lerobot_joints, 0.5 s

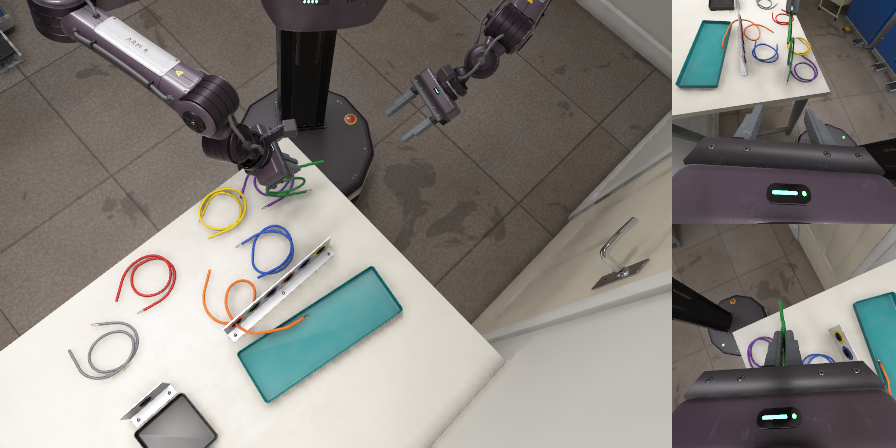R joints 112 56 -109 109 -59 36 -131, 445 -119 201, -13 55 -83, 97 23 1, 4. L joints 83 92 -92 141 -36 14 -110, 368 125 187, 25 -75 -61, -95 -32 0, 60. Torso joints 697. Camera 894 -195 1136, -31 14 -94, 17 98 9
{"right_j1.pos": 112.0, "right_j2.pos": 55.7, "right_j3.pos": -109.4, "right_j4.pos": 109.3, "right_j5.pos": -58.7, "right_j6.pos": 36.0, "right_j7.pos": -130.6, "right_grip.pos": 4, "left_j1.pos": 83.2, "left_j2.pos": 92.3, "left_j3.pos": -91.7, "left_j4.pos": 140.7, "left_j5.pos": -35.9, "left_j6.pos": 14.0, "left_j7.pos": -110.1, "left_grip.pos": 54, "t1.pos": 696.8}

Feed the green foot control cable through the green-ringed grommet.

{"right_j1.pos": 112.5, "right_j2.pos": 60.6, "right_j3.pos": -110.6, "right_j4.pos": 94.5, "right_j5.pos": -62.5, "right_j6.pos": 37.5, "right_j7.pos": -132.8, "right_grip.pos": 0, "left_j1.pos": 83.2, "left_j2.pos": 92.3, "left_j3.pos": -91.6, "left_j4.pos": 140.7, "left_j5.pos": -35.9, "left_j6.pos": 14.0, "left_j7.pos": -110.1, "left_grip.pos": 54, "t1.pos": 696.9}
